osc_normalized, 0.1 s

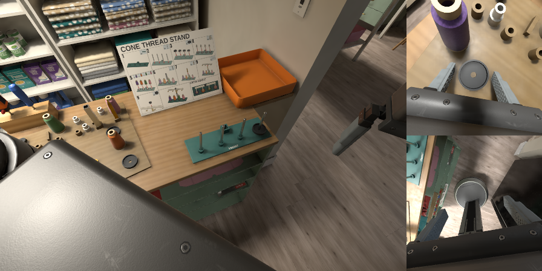R 362 -136 1269, 0 0 -100, 0 -100 0, 110. L 77 726 886, 8 49 -87, 99 -16 0, 72. Base. Head 29 54. Camera 114 36 1525, 51 29 -81, 49 -87 0

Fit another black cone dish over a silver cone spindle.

[0.000, 0.000, 0.000, 0.000, 0.000, 0.000, -1.00, 0.002, 0.003, 0.000, 0.000, 0.000, -0.008, 0.42, 0.000, 0.000, 0.000, 0.000, 0.000]
